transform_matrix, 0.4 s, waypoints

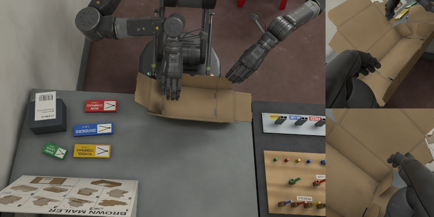R 465 -56 867, -1 0 -100, 100 3 -1, 96, tips 16 -36 107, 21 130 107, 4 130 108, -12 130 105, -30 124 84. L 396 177 853, 8 -35 -93, -80 54 -27, 86, tips 15 4 124, 21 -97 125, 4 -98 125, -12 -98 122, -28 -96 107. Base. Camera 1062 -107 1920, -41 1 -91, -4 100 3
right matrix: -0.030 1.000 -0.006 0.465 1.000 0.030 -0.004 -0.056 -0.004 -0.007 -1.000 0.867; gripper: 0.096; thumb: 0.016 -0.036 0.107; index: 0.021 0.130 0.107; middle: 0.004 0.130 0.108; ring: -0.012 0.130 0.105; little: -0.030 0.124 0.084
left matrix: -0.600 -0.796 0.080 0.396 -0.766 0.542 -0.346 0.177 0.232 -0.269 -0.935 0.853; gripper: 0.086; thumb: 0.015 0.004 0.124; index: 0.021 -0.097 0.125; middle: 0.004 -0.098 0.125; ring: -0.012 -0.098 0.122; little: -0.028 -0.096 0.107
base: 0.000 0.000 0.000

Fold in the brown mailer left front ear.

right matrix: -0.029 1.000 -0.006 0.486 1.000 0.029 -0.005 -0.025 -0.004 -0.006 -1.000 0.846; thumb: 0.015 -0.022 0.117; index: 0.021 0.111 0.121; middle: 0.004 0.112 0.122; ring: -0.012 0.112 0.119; little: -0.028 0.108 0.100
left matrix: -0.534 -0.812 0.236 0.379 -0.806 0.404 -0.433 0.177 0.256 -0.421 -0.870 0.835; gripper: 0.052; thumb: 0.015 -0.015 0.124; index: 0.021 -0.076 0.125; middle: 0.004 -0.079 0.126; ring: -0.012 -0.080 0.122; little: -0.028 -0.079 0.109
